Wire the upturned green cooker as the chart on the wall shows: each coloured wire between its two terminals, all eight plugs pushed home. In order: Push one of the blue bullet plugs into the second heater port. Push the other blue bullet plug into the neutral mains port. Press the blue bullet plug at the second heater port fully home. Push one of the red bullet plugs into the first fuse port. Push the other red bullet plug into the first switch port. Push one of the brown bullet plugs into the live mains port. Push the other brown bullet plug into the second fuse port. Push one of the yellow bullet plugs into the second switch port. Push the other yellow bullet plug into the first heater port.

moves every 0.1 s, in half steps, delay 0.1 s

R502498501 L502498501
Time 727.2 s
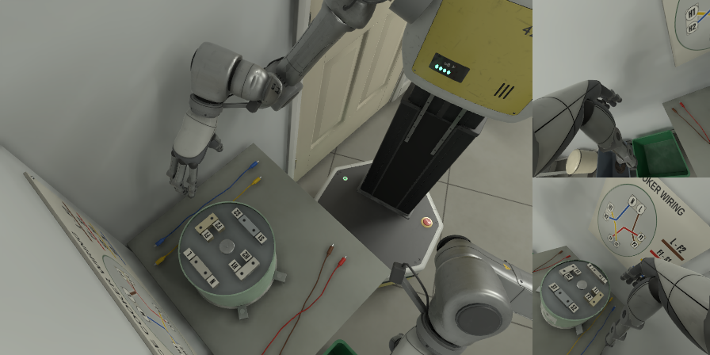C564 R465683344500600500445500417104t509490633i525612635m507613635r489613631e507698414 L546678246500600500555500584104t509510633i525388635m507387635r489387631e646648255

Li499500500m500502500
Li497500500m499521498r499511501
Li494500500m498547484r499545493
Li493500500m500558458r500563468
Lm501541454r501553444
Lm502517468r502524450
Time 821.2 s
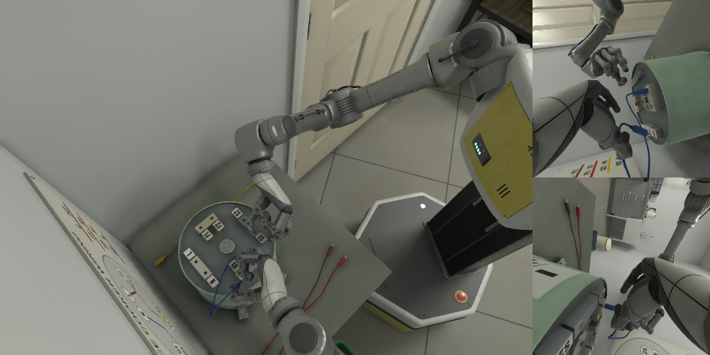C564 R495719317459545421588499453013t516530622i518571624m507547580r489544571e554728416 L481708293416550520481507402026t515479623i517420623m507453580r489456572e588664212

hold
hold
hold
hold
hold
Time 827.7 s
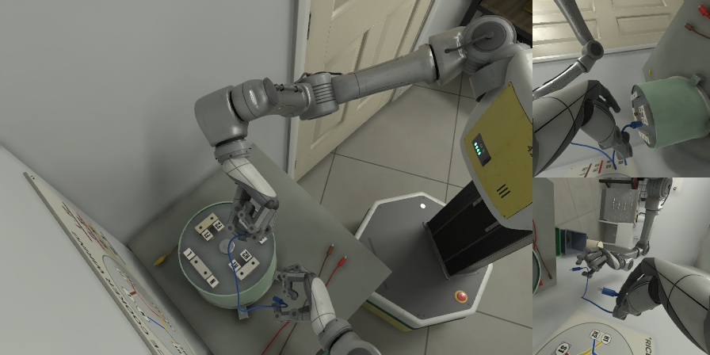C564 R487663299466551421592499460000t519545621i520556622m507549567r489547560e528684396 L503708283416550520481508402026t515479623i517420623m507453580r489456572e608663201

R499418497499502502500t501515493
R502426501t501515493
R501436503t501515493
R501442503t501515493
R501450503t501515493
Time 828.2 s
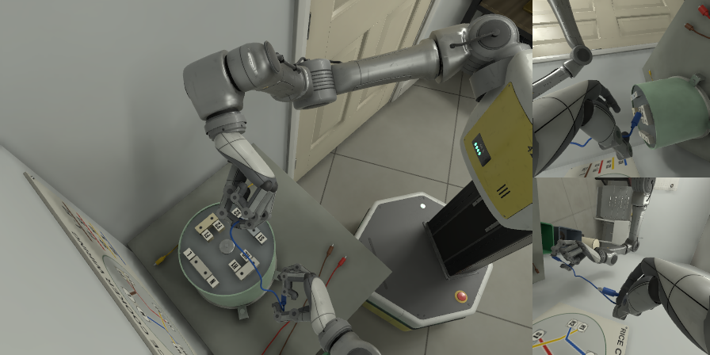C564 R486643298465551421591499459000t519545621i520556622m507549567r489547560e526670392 L503708284416550520481507402026t515479623i517420623m507453580r489456572e608663201

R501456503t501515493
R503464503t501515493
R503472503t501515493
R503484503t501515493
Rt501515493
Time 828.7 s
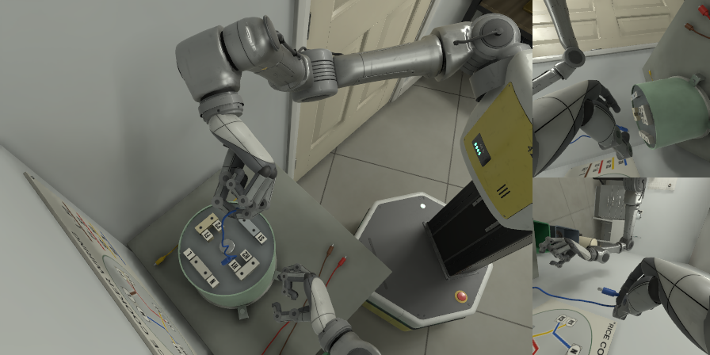C564 R486633298465551421591500459000t519545621i520556622m507549567r489547560e525663391 L503708284416550520481508402026t515479623i517420623m507453580r489456572e608663201

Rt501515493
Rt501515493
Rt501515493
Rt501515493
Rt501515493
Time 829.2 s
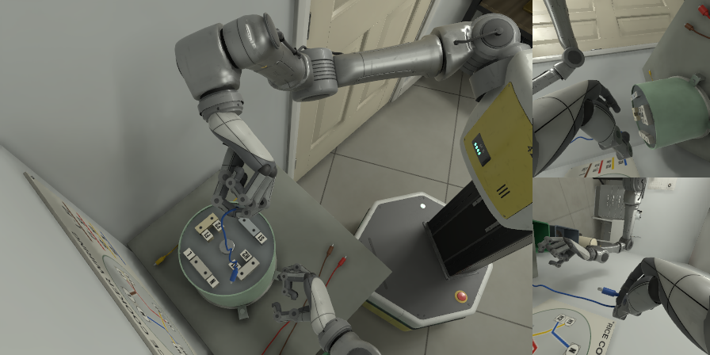C564 R486633298465550421591500459000t519545621i520556622m507549567r489547560e525663391 L503708284416550520481508402026t515479623i517420623m507453580r489456572e608663201

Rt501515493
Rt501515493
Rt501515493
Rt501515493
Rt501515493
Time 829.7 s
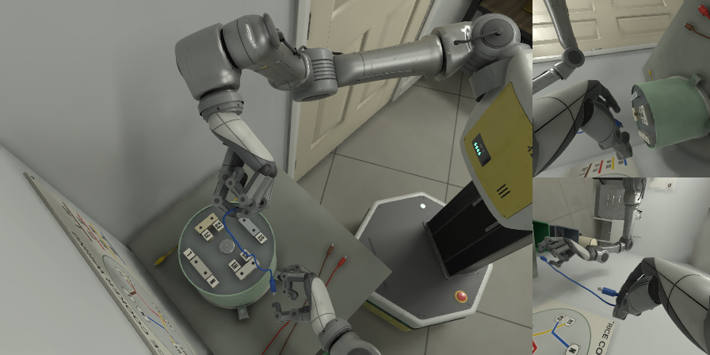C564 R486633298465550421591500459000t519545621i520556622m507549567r489547560e525663391 L503708284416550520481508402026t515479623i517420623m507453580r489456572e608663201

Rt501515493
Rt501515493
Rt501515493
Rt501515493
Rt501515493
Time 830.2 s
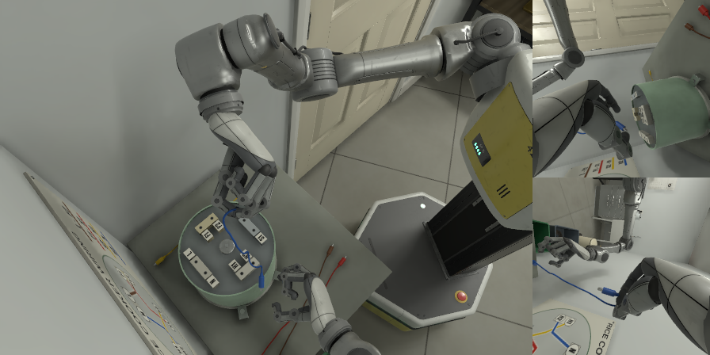C564 R486633298465550421591500459000t519545621i520556622m507549567r489547560e525663391 L503708284416550520481508402026t515479623i517420623m507453580r489456572e608663201

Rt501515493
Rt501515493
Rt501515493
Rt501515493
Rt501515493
